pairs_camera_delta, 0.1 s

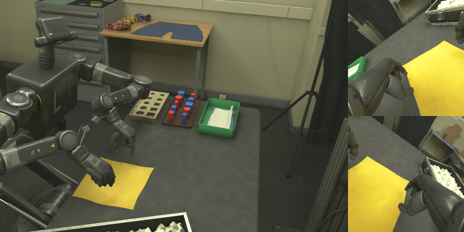R -262 245 1230, -1 79 61, 96 17 -20, 26, tips 15 19 124, 15 75 125, 7 44 74, -10 40 66, -22 39 60. L -209 150 1395, -7 91 41, -97 -17 20, 26, tips 15 -18 124, 15 -75 126, 6 -43 74, -10 -41 66, -21 -39 60. Base. Camera 932, 4 -86 -51

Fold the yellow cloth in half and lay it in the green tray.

R: position x=+0 y=+3 z=+2 grip=-1 thumb thumb_x=+0 thumb_y=+0 thumb_z=+0 index index_x=+0 index_y=-1 index_z=-1 middle middle_x=+0 middle_y=+0 middle_z=+0 ring ring_x=+0 ring_y=+0 ring_z=+0 little little_x=+0 little_y=+0 little_z=-1 | L: position x=+0 y=+3 z=+2 grip=-1 thumb thumb_x=+0 thumb_y=+0 thumb_z=+0 index index_x=+0 index_y=+0 index_z=+0 middle middle_x=+0 middle_y=+0 middle_z=+0 ring ring_x=+0 ring_y=+0 ring_z=+0 little little_x=+0 little_y=+0 little_z=+0 | base forward=+0 left=+0 turn_left=+0.0
